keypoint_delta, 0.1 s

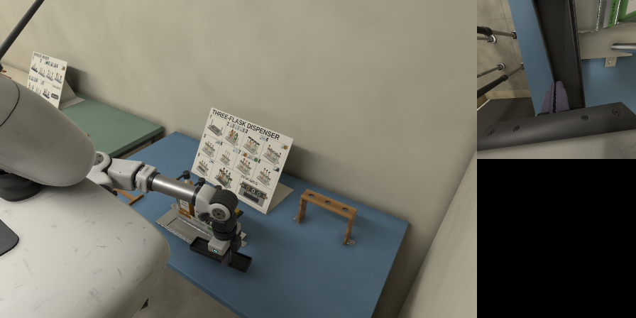R -46 791 632, 0 100 0, 45 0 89, 2. Base. Camera 852, -1 56 83, 100 1 0

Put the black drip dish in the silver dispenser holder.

R450499529500500503498500494 B500500500
